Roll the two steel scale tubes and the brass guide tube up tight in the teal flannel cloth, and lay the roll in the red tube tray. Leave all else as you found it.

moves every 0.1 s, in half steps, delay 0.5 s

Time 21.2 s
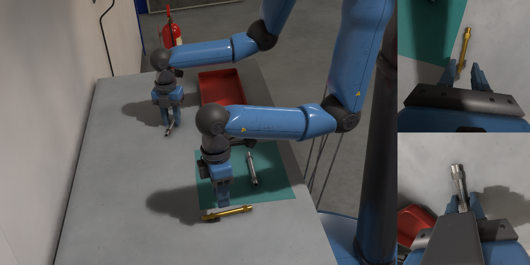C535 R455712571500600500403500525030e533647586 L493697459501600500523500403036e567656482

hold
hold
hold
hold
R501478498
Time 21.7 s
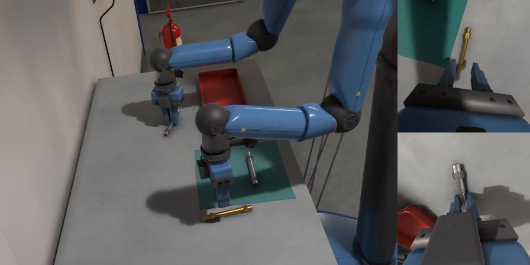C535 R455712571500600500403500525014e533647586 L493697459501600500523500403036e567656482

R503456497
R514440484500498500500
R527436465500496500500
R543458443500494500500
R555484424501490498500
R560498417501488498500
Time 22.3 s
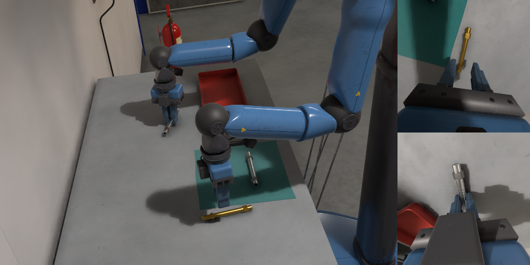C535 R455708570500600500403500525014e534648586 L493697459501600500523500403036e567656482

R558502416498490499500
R560504417498490499500
R560502417498490499500
R560502417500490500500
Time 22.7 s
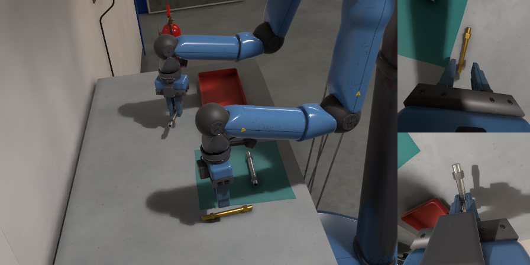C535 R464698558500600501402500520014e540650582 L493697459501600500523500403036e567656482

R560502417500490500500
R560502417498490499500
R560502417498490499500
R559502419498490499500
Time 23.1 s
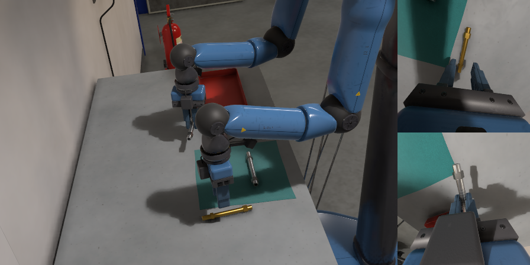C535 R477698539500600500401500512014e546652578 L493697459501600500523500403036e567656482

R559502419498490499500
R557502420500490500500
R553502425501490498500
R541502442499492497500
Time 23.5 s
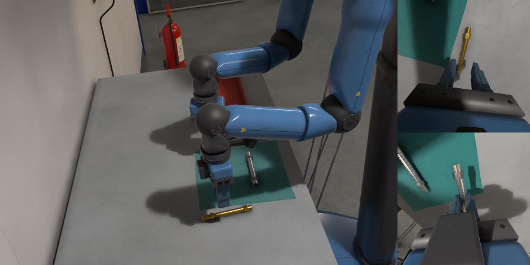C535 R491699521500600500400500504014e550652573 L493697459501600500523500403036e567656482

R527500463498494499500
R515498482
hold
hold
